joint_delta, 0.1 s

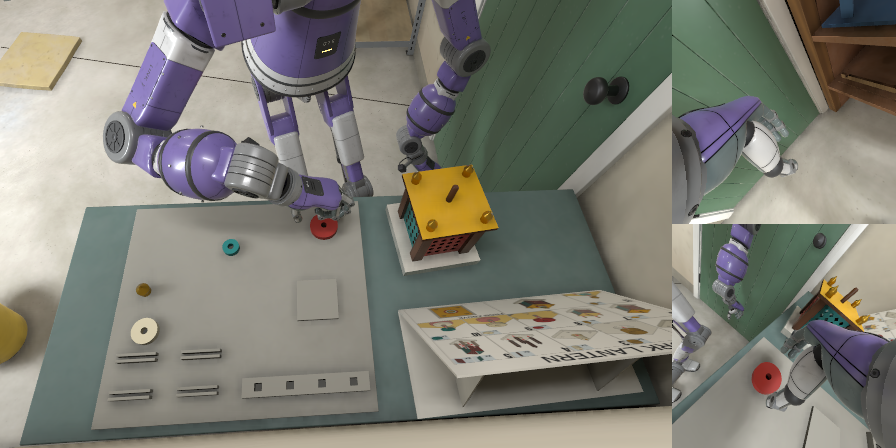R joints 27 47 -13 132 73 -82 -35, 332 -150 896, 1 1 -100, 20 98 1, 71, tips 15 3 124, 24 89 125, 6 90 125, -10 40 66. L joints 31 35 -96 62 -17 -55 158, 168 302 471, -5 -6 -100, -64 -77 8, 40, tips 15 -19 124, 21 -74 125, 4 -74 125, -12 -75 122. Torso joints 449. Base. Camera 682 -299 1572, -41 22 -89, 43 90 2

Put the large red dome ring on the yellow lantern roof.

R491496489487485510487501t500500500i500500500m500500500r500500500 L500500500499500500500501t500500500m500500500r500500500
